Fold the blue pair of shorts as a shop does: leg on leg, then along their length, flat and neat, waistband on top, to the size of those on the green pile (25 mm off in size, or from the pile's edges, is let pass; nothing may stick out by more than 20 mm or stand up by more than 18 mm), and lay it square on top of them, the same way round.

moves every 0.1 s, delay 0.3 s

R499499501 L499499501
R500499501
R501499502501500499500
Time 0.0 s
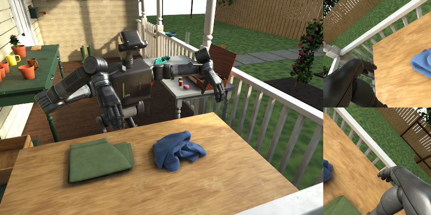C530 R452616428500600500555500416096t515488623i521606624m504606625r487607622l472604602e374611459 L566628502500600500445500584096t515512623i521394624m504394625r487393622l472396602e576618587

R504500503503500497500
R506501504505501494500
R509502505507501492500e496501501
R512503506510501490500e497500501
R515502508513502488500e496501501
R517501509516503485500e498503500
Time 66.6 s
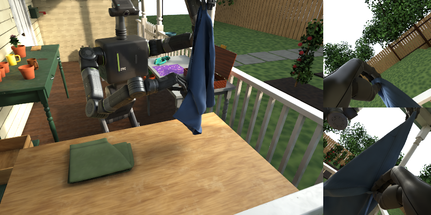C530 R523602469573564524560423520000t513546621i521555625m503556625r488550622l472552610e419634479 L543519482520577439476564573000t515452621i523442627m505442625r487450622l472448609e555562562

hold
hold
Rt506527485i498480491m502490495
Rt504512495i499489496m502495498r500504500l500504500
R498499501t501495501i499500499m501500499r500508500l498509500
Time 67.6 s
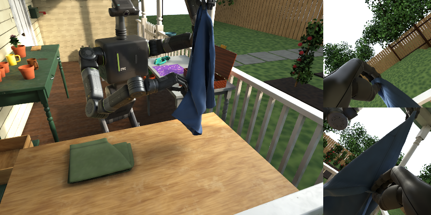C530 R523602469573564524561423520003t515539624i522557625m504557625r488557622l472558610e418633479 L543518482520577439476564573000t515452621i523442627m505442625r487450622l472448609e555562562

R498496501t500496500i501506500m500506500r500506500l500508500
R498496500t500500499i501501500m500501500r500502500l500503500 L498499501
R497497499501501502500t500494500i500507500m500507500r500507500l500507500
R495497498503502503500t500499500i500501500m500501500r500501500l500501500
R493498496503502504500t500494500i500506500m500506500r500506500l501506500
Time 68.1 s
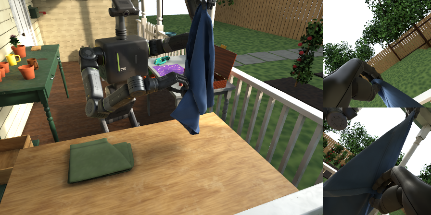C530 R523601469573564524561423520020t515529625i521564626m504564625r488565622l472567609e419633479 L543518482520577439476564573000t515452621i523442627m505442625r487450622l472448609e555562562

R490498494503501504500t500498500i500501500m500501500r500501500l501501500
R488498493503501503500t500493500i500507500m500507500r500507500l500506500
R487498493503502503500t500499500i500502500m500501500r500501500l500501500
R487498493503502504500t500494500i500507500m500506500r500506500l500506500
R488498493504501504500t500499500i500501500m500501500r500501500l500501500
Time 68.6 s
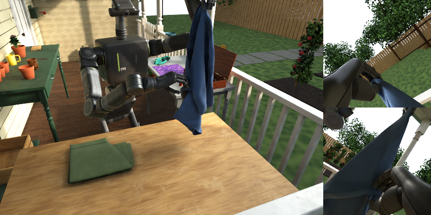C530 R520600467570567526566426515030t515524624i521569626m504570625r488570622l473572609e416631477 L542518482520577439476564573000t515452621i523442627m505442625r487450622l472448609e555562562

R489499493507502502500t500493500i500506500m500507500r500507500l500507500
R490500493511503501500t500498500i500501500m500501500r500501500l500501500
R491500494514503501500t500494500i500505500m500505500r500505500l500506500
R491500495516503501500t500499500i500501500m500501500r500501500l500501500
R491500495516503500500t500496500i500504500m500504500r500504500l500504500
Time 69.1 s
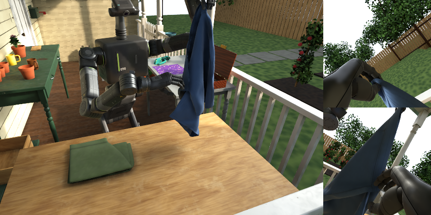C530 R515600463567568528570429508041t515519625i521575626m504575626r488575622l472577609e412631476 L542518482520577439476564573000t515452621i523442627m505442625r487450622l472448609e555562562

R490501495516503500500t500499500i500502500m500501500r500502500l500501500
R490501495516504500500t500497500i500503500m500503500r500503500l500503500
R490502496516504501500l500501500
R490502496516503501500l500502500
R490502496516503500500t501498500i500502500m500501500r500501500
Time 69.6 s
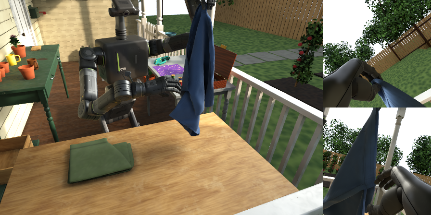C530 R510600460569558544569430482051t515514625i521580626m504580626r488581622l472583609e408636478 L542518482520577439476564573000t515452621i523442627m505442625r487450622l472448609e555562562

R491502496516503500500m500501500r500501500
R491502497516503500500m500502500r500502500l500501500
R490502497516504500500t500499500m500501500
R490503497515504501500t500499500i500501500m500501500
R490503498515503501500t500499500
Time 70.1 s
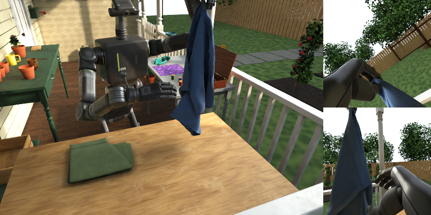C530 R505601458572543554568439458056t515511625i521583626m504582626r488583622l472585609e403640481 L542518482520577439476564573000t515452621i523442627m505442625r487450622l472448609e555562562

R491502498516503500500t500498500i500501500m500501500r500501500l500501500
R491504498516503500500
R491504499516503500500i500501500m500502500r500501500
R490504499516504500500r500501500l501501500
R490504499516504501500t500499500i500502500r500501500
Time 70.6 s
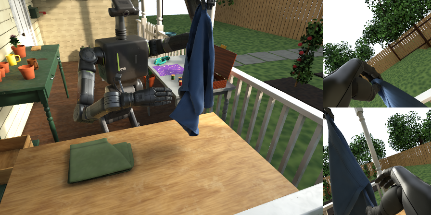C530 R501602457576527560564454439059t515510625i521584626m504584625r488584622l472587609e398645485 L542518482520577439476564573000t515452621i523442627m505442625r487450622l472448609e555562562

R490504499516503501500i500501500r500501500
R491504500516503500500t500499500i500501500m500501500r500501500l500501500
R491505500516503500500t500499500r500501500
R491504500516503500500t500498500i500501500m500501500r500501500l500501500
R492504500515503501500t500499500r500501500
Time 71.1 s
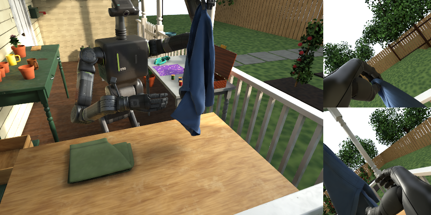C530 R496605456579510560560474424062t515509625i521585626m504585625r488586622l473588609e392649489 L542518482520577439476564573000t515452621i523442627m505442625r487450622l472448609e555562562

R493504501513503501500
R494503501510503500500
R495501501508502500500
hold
hold
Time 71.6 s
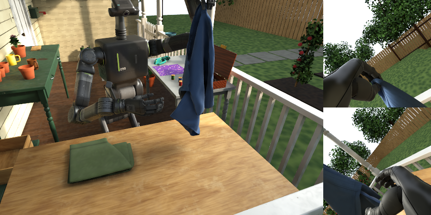C530 R493607455582495557556494418064t515507625i521586626m504586625r487587622l473589609e387651492 L542518482520577439476564573000t515452621i523442627m505442625r487450622l472448609e555562562

hold
hold
hold
R500499502
hold
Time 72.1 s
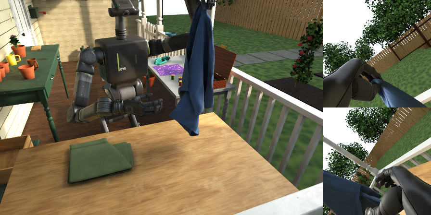C530 R492607455583491555555500416064t515507625i521586626m504586625r487587622l473589609e386652493 L542518482520577439476564573000t515452621i523442627m505442625r487450622l472448609e555562562

R500499502
hold
hold
hold
hold
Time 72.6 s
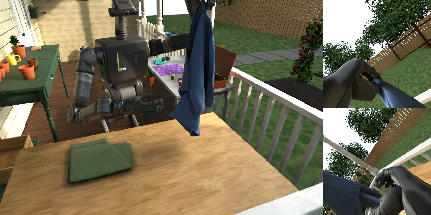C530 R492607456583491555555500416064t515507625i521586626m504586625r487587622l473589609e386652493 L542518482520577439476564573000t515452621i523442627m505442625r487450622l472448609e555562562

hold
hold
hold
hold
hold
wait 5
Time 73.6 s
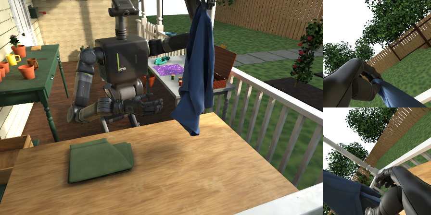C530 R492607456583491555555500416064t515507625i521586626m504586625r487587622l473589609e386652493 L542518482520577439476564573000t515452621i523442627m505442625r487450622l472448609e555562562

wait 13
R500500500502499500500
R502501499505497501500i500501500l500499500
R503502498509495502500t500504500i500499500m500499500
R504502497511494503500t500501500r500499500
R505503496513493504500t500505500i500498500m500498500
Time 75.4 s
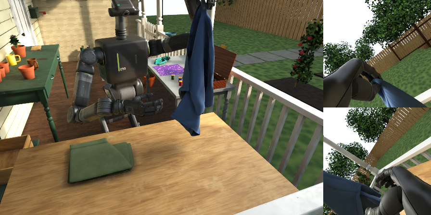C530 R492607455583490555556502417064t515507625i521586626m504586625r487587622l473589609e386652493 L542518482520577439476564573000t515452621i523442627m505442625r487450622l472448609e555562562

R506503496513493504500t500500499r500498500l500499500
R507503497514493504500t500503500
R507503498514493504500t500508500i500496500m500497500r500498500l500498500
R507502499514492504500t500499500i500499500m500499500
R507502499514492504500t500498500i500499500m500499500r500498500l500498500
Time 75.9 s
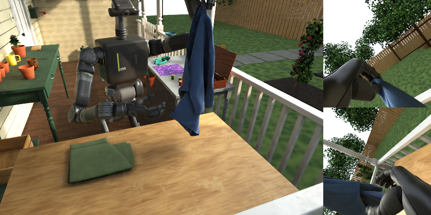C530 R495609453576481562565524428059t515511624i521585626m504584625r487585622l473587609e390649489 L542518482520577439476564573000t515452621i523442627m505442625r487450622l472448609e555562562

R507502500514492504500l500499500
R507503500514493504500t500499500i500499500m500499500l500499500
R507502500514493504500r500499500
R508501501514492504500t500501500i500498500m500498500r500498500l500499500
R508501501514492503500t500505500
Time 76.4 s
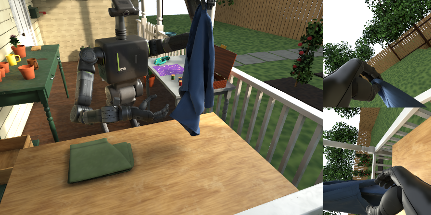C530 R498610452569469566571545447056t515511624i521583626m504583626r488583622l473585609e395645485 L542518482520577439476564573000t515452621i523442627m505442625r487450622l472448609e555562562

R508502502514493503500t500502500i500498500m500498500r500498500l500499500
R507502502514493504500t500506500i500497500m500498500l500499500
R508501503514492504500t500501500i500498500r500499500l500499500
R508500503513492504500t500499500r500499500l500499500
R508501504514492504500t500499500i500499500r500498500l500498500
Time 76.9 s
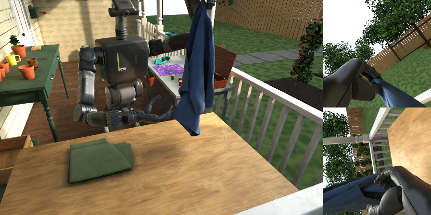C530 R503611452562455565574560471050t515515624i521580626m504580626r488581622l473583609e401643483 L542518482520577439476564573000t515452621i523442627m505442625r487450622l472448609e555562562

R508500504514493504500m500499500
R508501504514493504500
R508500504514492504500t500505499i500497499m500498499l500499500
R508500505514492504500t500502500i500498500m500498500r500499500l500498500
R508500506514492504500t500504500i500497500m500498500
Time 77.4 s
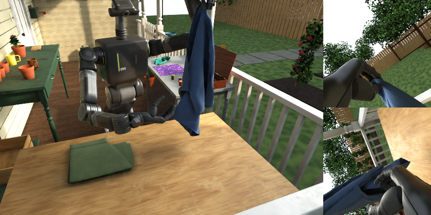C530 R507612453557443560572569497048t515515624i521578626m504579626r488579622l473581609e408640482 L542518482520577439476564573000t515452621i523442627m505442625r487450622l472448609e555562562

R508500506514492504500t500500501i500499500r500498500
R508500506514493504500m500499500l500499500
R508499506514493503500r500498500l500498500
R507500507514492503500t500501500m500499500
R507500507514492504500r500498500
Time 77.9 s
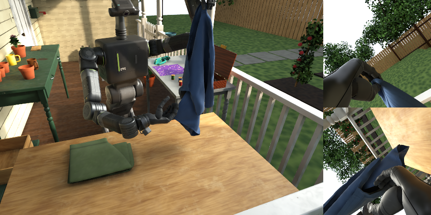C530 R511612455553432551566571525043t515518625i521575625m504576625r488577622l473579609e415638482 L542518482520577439476564573000t515452621i523442627m505442625r487450622l472448609e555562562

R507500507513493504500t500506499i500498500m500499500
R507498507512494503500t500502499i500501500r500498500l500498500
R508494508508496502500i500499500m500498500r500499500l500499500
R508489508t500499500m501500500r500499500l500498500e505496499
R509483509m500499500l500499500e504495498
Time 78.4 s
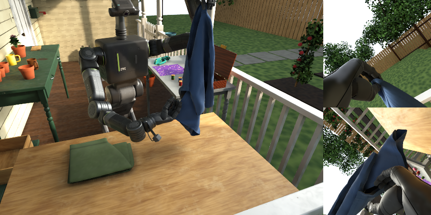C530 R516612458551424540557565550038t515522624i521574625m504575625r488575622l473577609e421637483 L542518482520577439476564573000t515452621i523442627m505442625r487450622l472448609e555562562

R509480510i500499500m500499500l500500499e505496498
R510480510l500501500
R509482510l500501500
R508483509
R507485508
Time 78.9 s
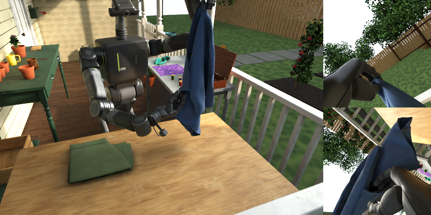C530 R521604462551423539556564553038t515521624i521574625m504574625r488574622l472576609e424635483 L542518482520577439476564573000t515452621i523442627m505442625r487450622l472448609e555562562

R506488506
R504492505
R502495503
hold
hold
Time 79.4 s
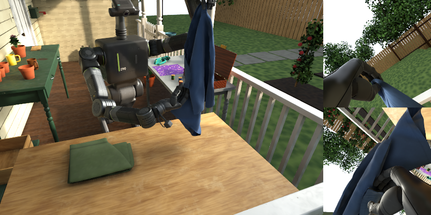C530 R525598465551423539556564553038t515521624i521573625m504573625r488574622l472576609e426634483 L543518482520577439476564573000t515452621i523442627m505442625r487450622l472448609e555562562

hold
hold
hold
R497498500
hold
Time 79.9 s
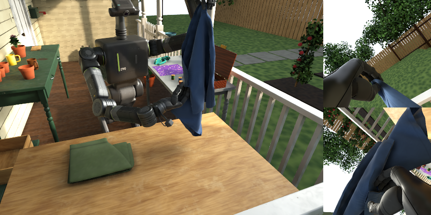C530 R526598465551423539556564553038t515521624i521573625m504573625r488574622l472576609e426634483 L543518482520577439476564573000t515452621i523442627m505442625r487450622l472448609e555562562

hold
hold
hold
hold
hold
